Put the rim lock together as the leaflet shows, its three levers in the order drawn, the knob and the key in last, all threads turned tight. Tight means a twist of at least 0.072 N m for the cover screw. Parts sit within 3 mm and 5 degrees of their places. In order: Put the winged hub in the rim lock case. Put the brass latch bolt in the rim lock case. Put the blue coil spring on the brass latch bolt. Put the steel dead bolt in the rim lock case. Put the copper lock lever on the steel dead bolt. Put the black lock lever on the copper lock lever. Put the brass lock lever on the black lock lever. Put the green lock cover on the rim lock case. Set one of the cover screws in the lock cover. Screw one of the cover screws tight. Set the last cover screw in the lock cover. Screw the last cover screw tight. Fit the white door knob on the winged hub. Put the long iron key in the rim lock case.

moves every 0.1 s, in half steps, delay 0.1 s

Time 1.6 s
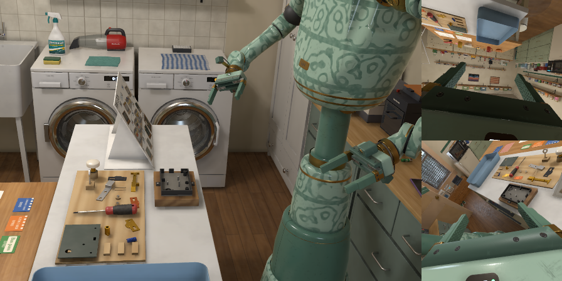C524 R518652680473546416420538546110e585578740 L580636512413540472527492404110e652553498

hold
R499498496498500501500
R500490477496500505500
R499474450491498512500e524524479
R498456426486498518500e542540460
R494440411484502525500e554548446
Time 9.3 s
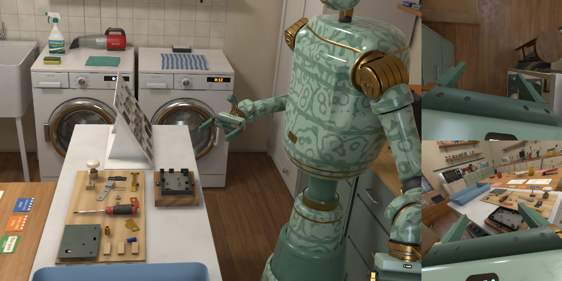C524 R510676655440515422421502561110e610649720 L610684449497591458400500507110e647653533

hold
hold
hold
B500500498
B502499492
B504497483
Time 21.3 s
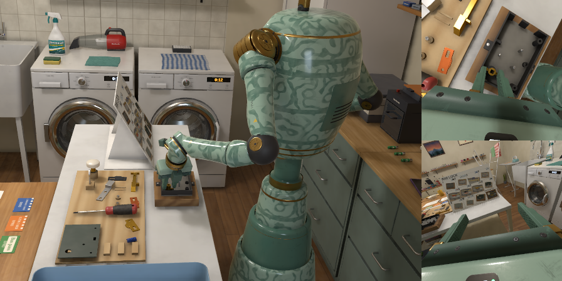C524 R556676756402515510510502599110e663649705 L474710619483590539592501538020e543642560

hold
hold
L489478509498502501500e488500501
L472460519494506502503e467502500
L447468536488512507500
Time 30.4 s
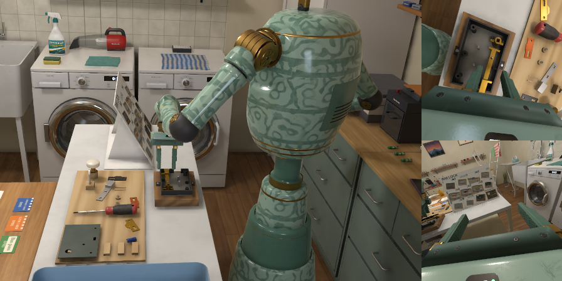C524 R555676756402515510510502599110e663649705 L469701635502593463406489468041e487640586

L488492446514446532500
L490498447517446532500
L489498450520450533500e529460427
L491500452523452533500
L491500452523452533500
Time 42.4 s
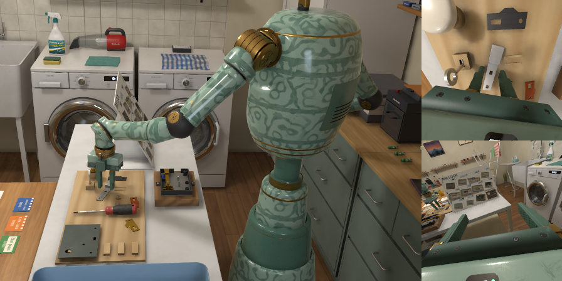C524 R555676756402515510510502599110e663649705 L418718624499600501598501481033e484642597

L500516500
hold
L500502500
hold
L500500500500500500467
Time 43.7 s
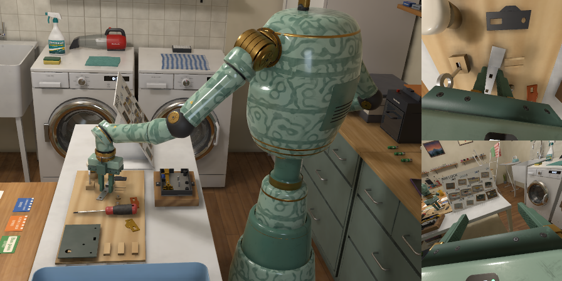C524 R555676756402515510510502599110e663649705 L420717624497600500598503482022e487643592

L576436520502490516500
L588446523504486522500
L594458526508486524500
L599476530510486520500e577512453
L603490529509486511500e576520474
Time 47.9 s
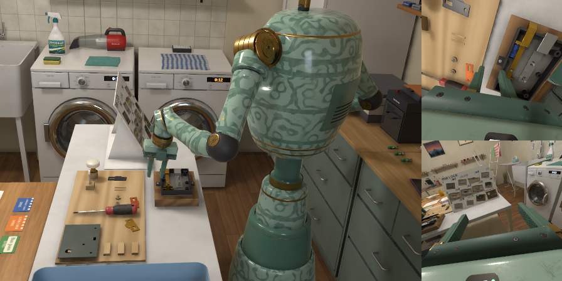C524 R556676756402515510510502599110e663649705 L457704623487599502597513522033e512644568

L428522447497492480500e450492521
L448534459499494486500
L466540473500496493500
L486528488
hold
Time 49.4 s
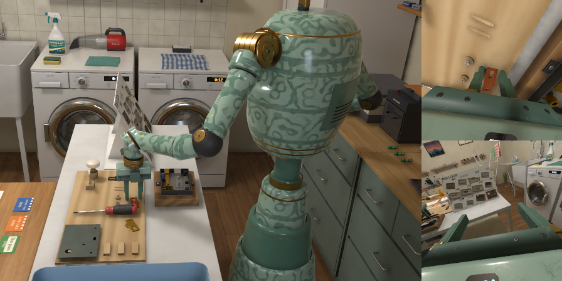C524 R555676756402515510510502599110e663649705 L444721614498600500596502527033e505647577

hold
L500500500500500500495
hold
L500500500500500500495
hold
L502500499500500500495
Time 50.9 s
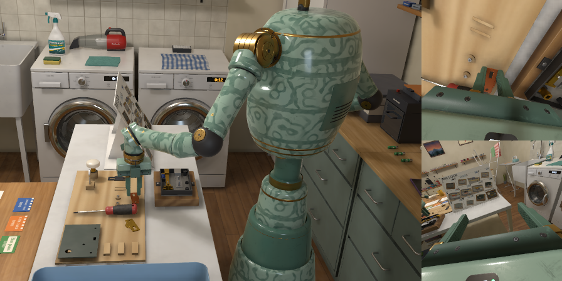C524 R555676756402515510510502599110e663649705 L445710615497600501596503527024e505644572

L561434544499508516500e536492468
L576452555500508520500e546502477
L585474561503508513500e542512493
L589488566504510502500e530520507
L593502568500512487500e512526526
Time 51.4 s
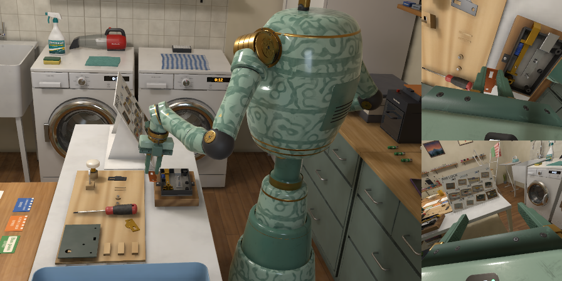C524 R556676756402515510510502599110e663649705 L463699627485599502597514521024e515645568

L589512566497510477500e496528541
L568530551497508480500e501528540
L546542533497506487500
L524532514
hold
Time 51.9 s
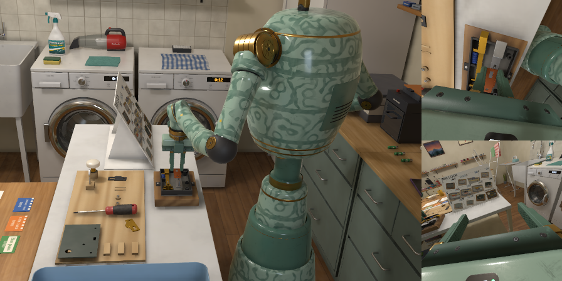C524 R555676756402515510510502599110e663649705 L480706640499600501599501513024e516651576

hold
hold
L498504501
L500510503
L501512502
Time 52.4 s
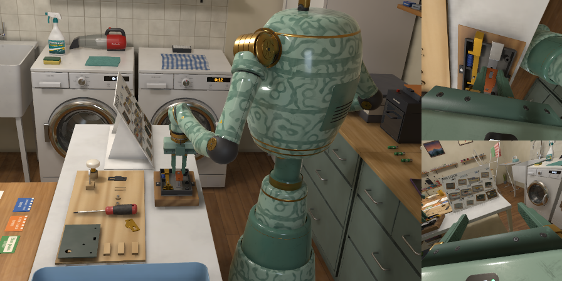C524 R556676756402515510510502599110e663649705 L480707640499600501599501513024e516651576

L500510500
L500514500
L500518500
L502518499
L502516499
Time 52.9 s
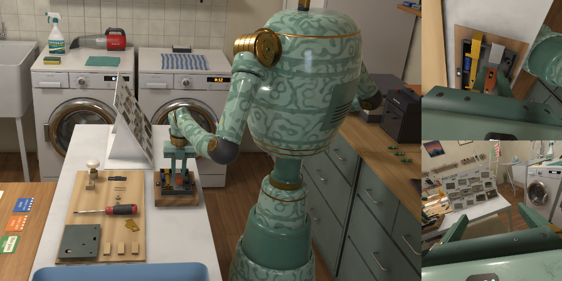C524 R555676756402515510510502599110e663649705 L481712640499600501599501513024e517652577

L500510500
hold
hold
L500500500500500500510
L500500500500500500506
hold
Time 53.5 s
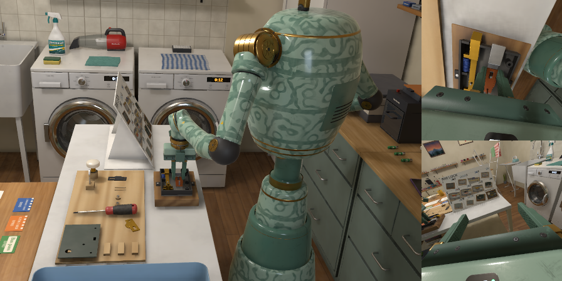C524 R555676756402515510510502599110e663649705 L481713640499600501599501513034e517652577

hold
hold
hold
L497470500498498501500
L490440500498492504504
L467434503495478509500
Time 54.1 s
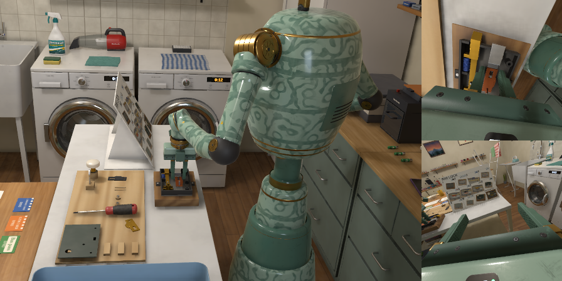C524 R555676756402515510510502599110e663649705 L480709640498600500599502514030e516651576

L444446506491462517500e479512531
L431468508494454522500e489518539
L429488509502452526500
L428498508511452524500
L429500507521452521500
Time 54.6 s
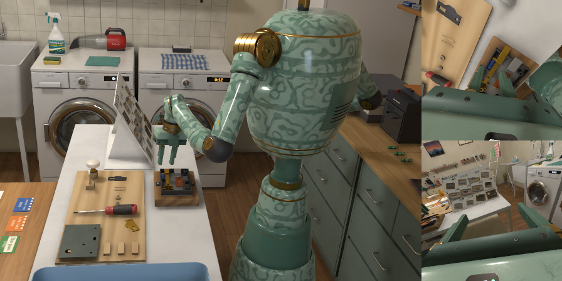C524 R555676756402515510510502599110e663649705 L465700642482598495586518548034e513654584

L431500505529454518500
L434500506531458514500
L436500506531460501500
L436498506529460488500
L435500507523460477500
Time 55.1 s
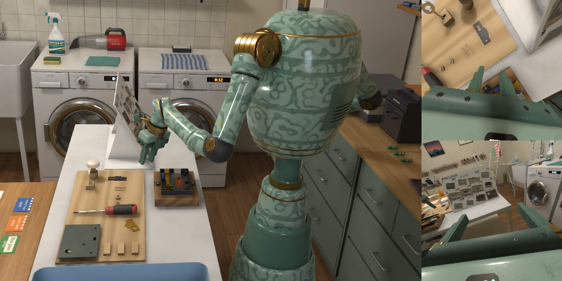C524 R556676756402515510510502599110e663649705 L447700644474596510558507581034e511655587

L435500507516458472500
L431506508508456471500
L431514508501452472500
L431526508491452479500
L432536507485452484500
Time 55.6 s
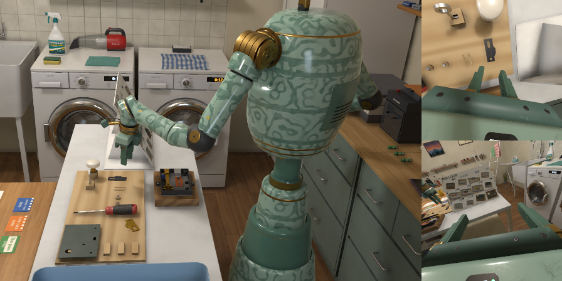C524 R555676756402515510510502599110e663649705 L429702646493599513520489597034e494652605

L444544506483460491500
L458544505485472497500
L478528501490486500500
hold
hold
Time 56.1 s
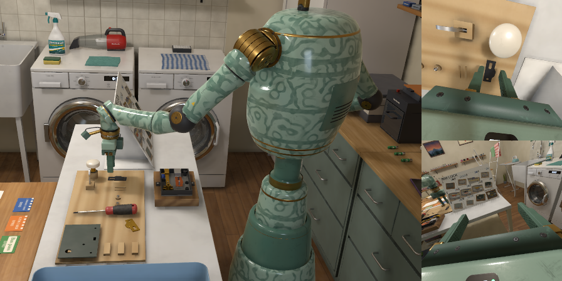C524 R555676756402515510510502599110e663649705 L418711647499600501492499600034e484646617

hold
L498516497498500501500
L496530495497498502500
L498534497
L500530497
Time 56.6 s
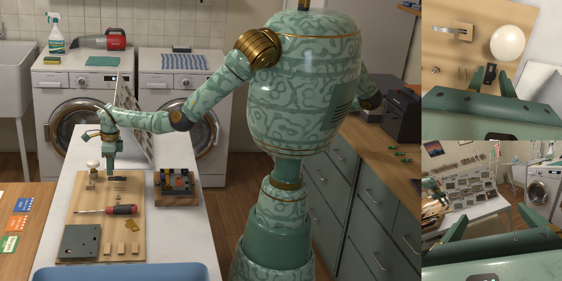C524 R555676756402515510510502599110e663649705 L418716646498600499492501600034e484645618

L502524499
L500516500
L500508500
hold
hold
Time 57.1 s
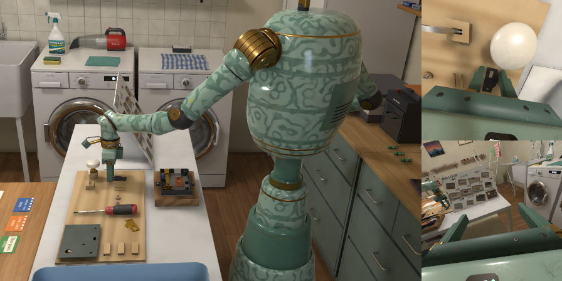C524 R555676756402515510510502599110e663649705 L418720646498600499492501600034e483644620

L499500498500500500495
hold
L500498500500500500495
hold
L502500499500500500495
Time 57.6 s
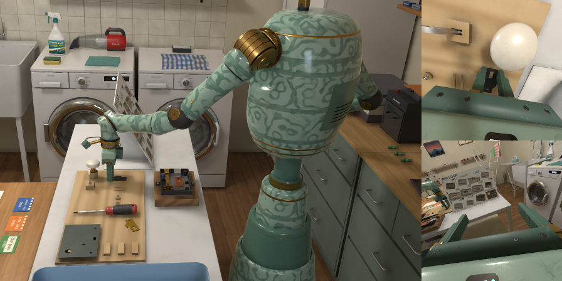C524 R555676756402515510510502599110e663649705 L418720646498600499492501600025e483644620

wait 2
L500500500
L500500500500500500495
hold
L500500500500500500504
L503496500501502502500
L514476499501510504500
L530454497502522506500
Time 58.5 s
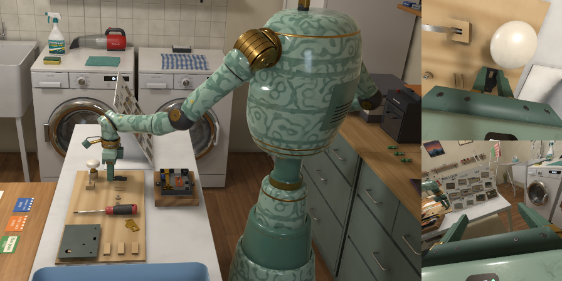C524 R555676756402515510510502599110e663649705 L419718646496600500495500600024e485647617

L554440494502536509500
L569438492501548514500
L577442491500552520500
L577448491500552523500
L575456493499552521500
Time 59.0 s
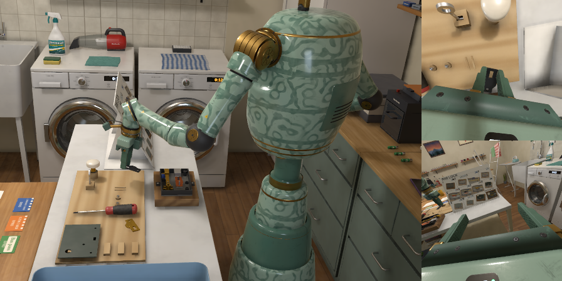C524 R555676756402515510510502599110e663649705 L436703644480598504534503594024e503655596

L574464494496550521500
L574478494494550515500
L576490494491552505500
L576496494485552491500
L574498494484550482500
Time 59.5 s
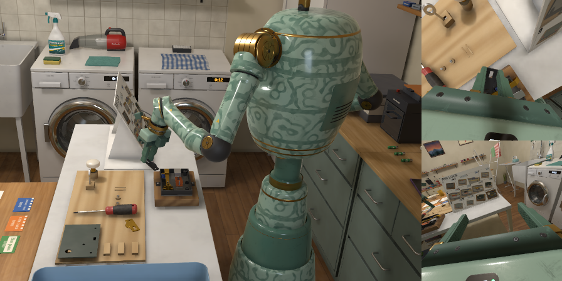C524 R556676756402515510510502599110e663649705 L456698642475596508572513568024e511651579

L574500494484550479500
L575502493486552478500
L578506493487554480500
L575514493490552480500
L561530494492542486500
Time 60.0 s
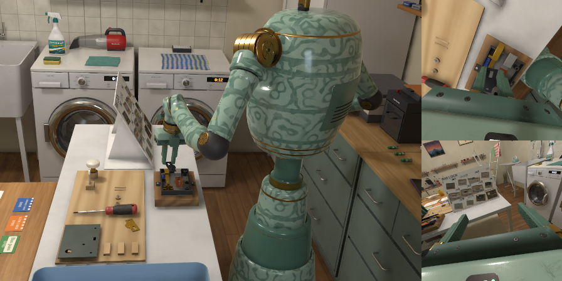C524 R556676756402515510510502599110e663649705 L475699641494600503596505527024e509647574

L542544495495528491500e517508502
L522532499498514494500e516510505
hold
L500500500500502500500
hold
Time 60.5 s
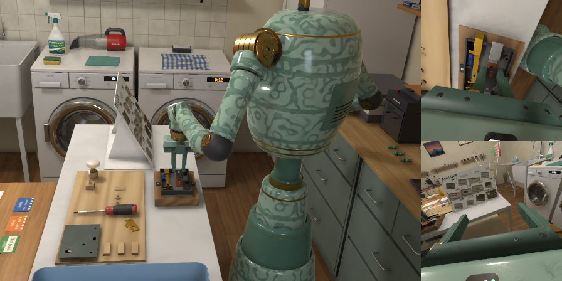C524 R556676756402515510510502599110e663649705 L480705640499600501599501513024e512648574

hold
L500506500
L500514500
L500514500
L501512502
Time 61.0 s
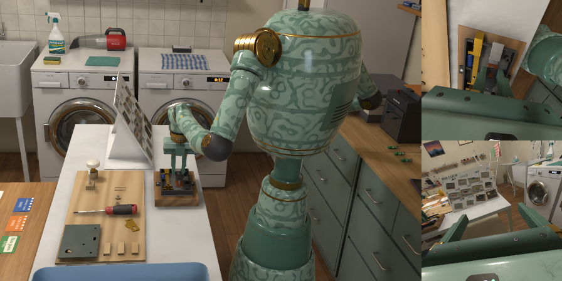C524 R555676756402515510510502599110e663649705 L480708640499600501599501513024e512649574

L500512500
L500514500
L500516500
L500516500
L500510500
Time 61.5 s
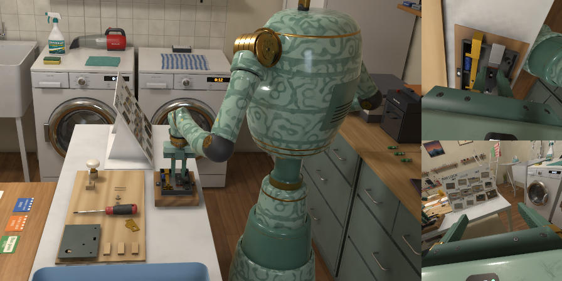C524 R555676756402515510510502599110e663649705 L480712640499600501599501513024e513650575

hold
hold
L502502499498500501510
L502502499498500501506
hold
L500498500
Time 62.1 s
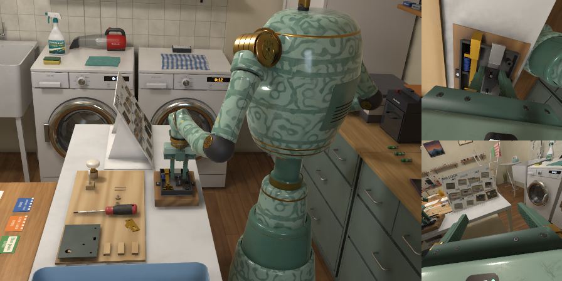C524 R555676756402515510510502599110e663649705 L481712640498600500599502513030e514650575

hold
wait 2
L498466497500498500500
L495436494498490504504
L492436483494474512500
L490454470490460520500e513498490
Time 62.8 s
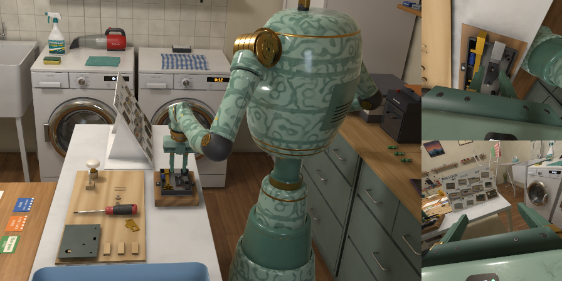C524 R555676756402515510510502599110e663649705 L480703639494600498597506522034e512647573

L488476464490452526500
L488492464492452529500
L487500467495452529500
L488500464498452530500
L486500463500450530500
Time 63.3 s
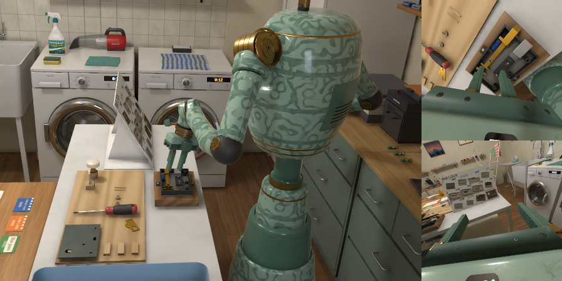C524 R555676756402515510510502599110e663649705 L476700630473595486575529560034e521649571

L485500461505448529500
L484500457511442524500
L483500452516438521500
L483500452521438514500
L482500453527438512500
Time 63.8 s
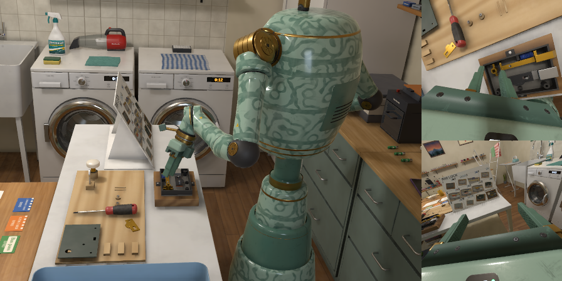C524 R556676756402515510510502599110e663649705 L472700618464591480527530591034e534650570

L482498453531440511500e539490488
L483498455533444510500
L484500457537446509500
L484500459537448509500
L484500459537450509500
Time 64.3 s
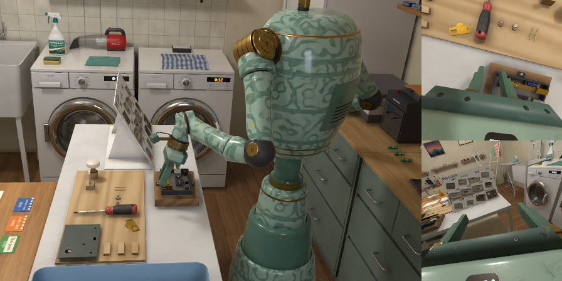C524 R556676756402515510510502599110e663649705 L466700605464593493471495595034e545647567

L484500459537450509500
L485498458539448508500
L484498457538448506500
L483500455536446505500
L483500455535442503500
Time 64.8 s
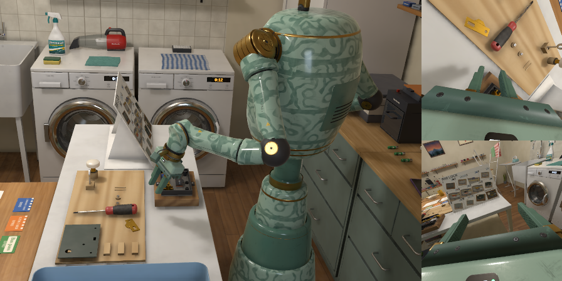C524 R556676756402515510510502599110e663649705 L462700595460591507435467568034e554647569

L483500455531440501500
L480500455528440496500
L481500456526442488500
L484500459521446479500
L485498461516450472500
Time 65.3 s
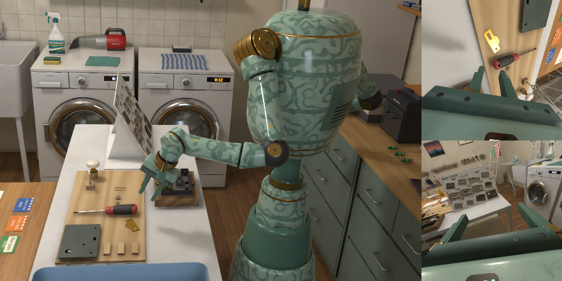C524 R556676756402515510510502599110e663649705 L458700583463592509409462516034e551650573

L485500464512450470500
L486504465508452471500
L487512467505454471500
L486524465500452470500
L487538467496452472500
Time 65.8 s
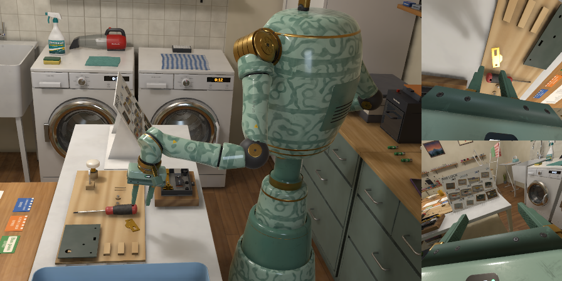C524 R556676756402515510510502599110e663649705 L453704573488599504406490467034e534650570

L491548472494460479500
L493550478493468485500
L496532488494482492500
hold
L500500500
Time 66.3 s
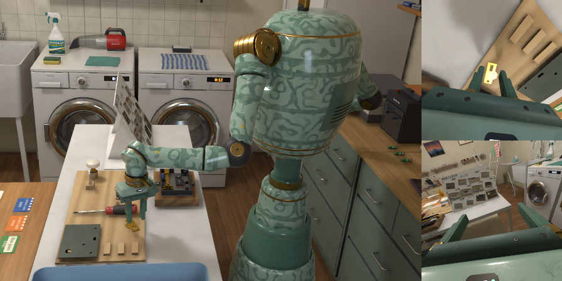C524 R555676756402515510510502599110e663649705 L452712569498600499414498449034e526651573

hold
L500502500
L498514501502500499500
L498528501
L497532500502500499500
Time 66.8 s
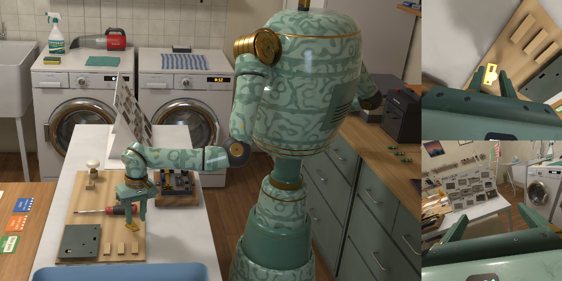C524 R556676756402515510510502599110e663649705 L452715569498600500414498449034e525652574

L500528500
L500522500
L501518502
L500510500
hold
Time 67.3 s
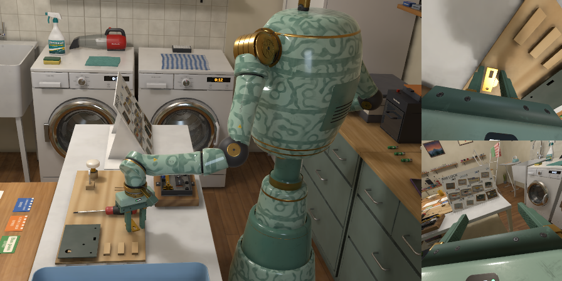C524 R555676756402515510510502599110e663649705 L452721569499600500414499449034e524653575

hold
L500498500500500500495
hold
L500500500500500500495
hold
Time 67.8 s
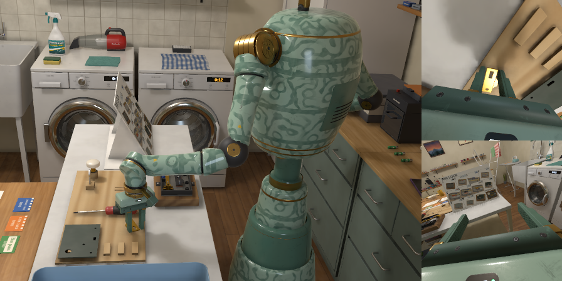C524 R555676756402515510510502599110e663649705 L452721569499600500414499449024e524652575

L500500500500500500495
hold
L500500500500500500495
L500500500500500500504
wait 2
L505472509501512504500
L507442519500528510500
L512428529499540516500
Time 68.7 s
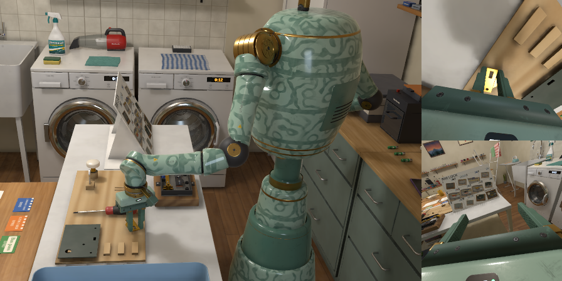C524 R555676756402515510510502599110e663649705 L452717570496600500411497455024e528652573

L514432535497548520500
L514438535493552523500
L514444535491552525500
L514454537488550524500
L515466536486550524500
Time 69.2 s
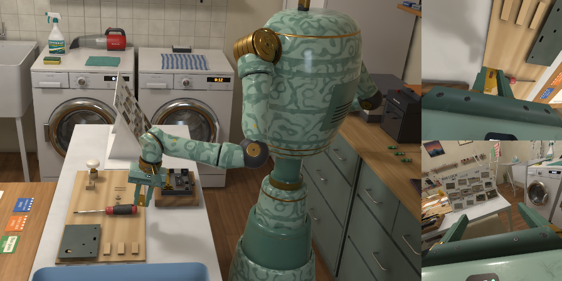C524 R555676756402515510510502599110e663649705 L456700579477597500403476497024e542649568

L515482536481552522500
L515494539479554519500
L516498543479558511500
L518498547476562506500
L518500547474562500500
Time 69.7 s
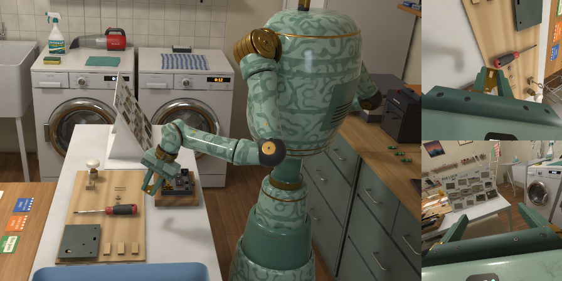C524 R556676756402515510510502599110e663649705 L460697590461592498419467549024e550645566

L520500545474562495500e474478470
L518500547471562492500e462480471
L520500545471560492500e457484477
L518498547471560492500
L518500547471560492500
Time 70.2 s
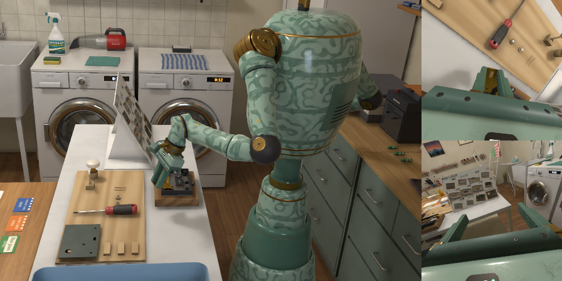C524 R555676756402515510510502599110e663649705 L465697602463593495459488591024e541641560

L518500547471560492500
L518498547471560492500
L518498547472562494500
L518500547475564494500
L519500548477564493500
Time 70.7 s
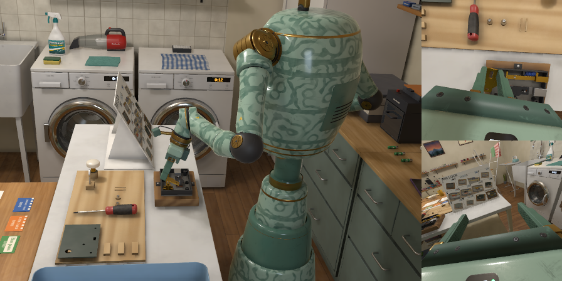C524 R555676756402515510510502599110e663649705 L470697615464593490514516598024e528640559

L519498548480564493500e442492504
L518498547485562487500
L516500543487558480500
L516500541490554475500
L515500539495552474500
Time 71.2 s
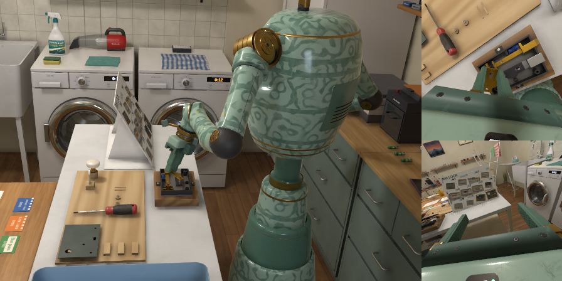C524 R555676756402515510510502599110e663649705 L475697627470595493566526571024e513639562

L514498537496550472500
L514498535496550472500
L515502536498550474500
L514510537502550476500
L512530531503542480500
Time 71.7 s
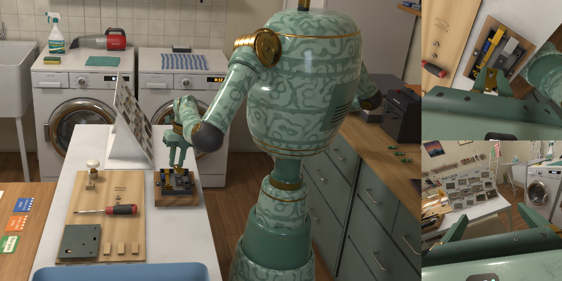C524 R555676756402515510510502599110e663649705 L479698636491600498595509531024e502638568

L509544521503530488500
L506532511
L502512503502504499500
hold
hold
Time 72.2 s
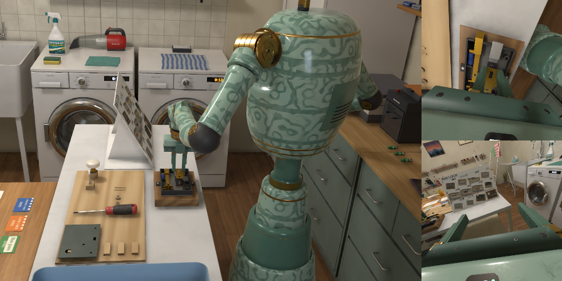C524 R556676756402515510510502599110e663649705 L481705640499600501599501513024e502641571

L500508500e511508504
L500518500
L500518500
L501512502
L500510500
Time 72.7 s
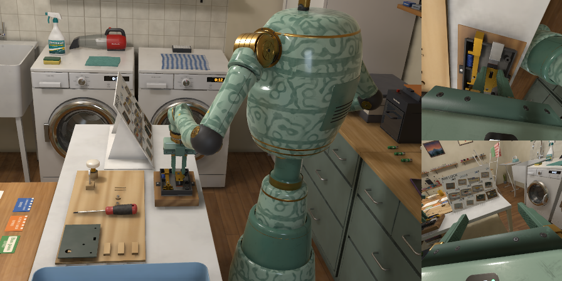C524 R556676756402515510510502599110e663649705 L481708640499600501599501513024e504643572

L500510500
L502514499
L502516499
hold
L500502500
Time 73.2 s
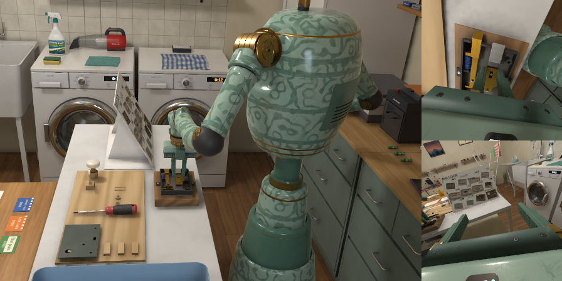C524 R555676756402515510510502599110e663649705 L481711640499600501599501513024e505644572

hold
hold
L500500500500500500510
L500500500500500500506
hold
hold
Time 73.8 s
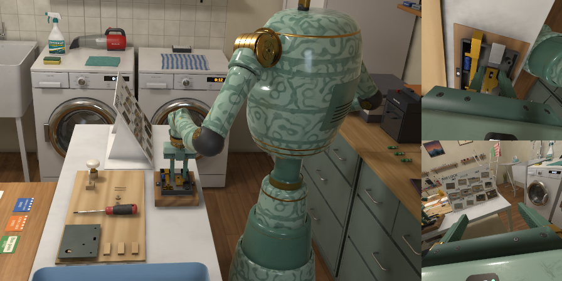C524 R555676756402515510510502599110e663649705 L481711640499600501599501513030e505644572

hold
hold
L496470495501500502500
L491442485504500505540
L475436461508496514540
L462444441513494523540e510428424
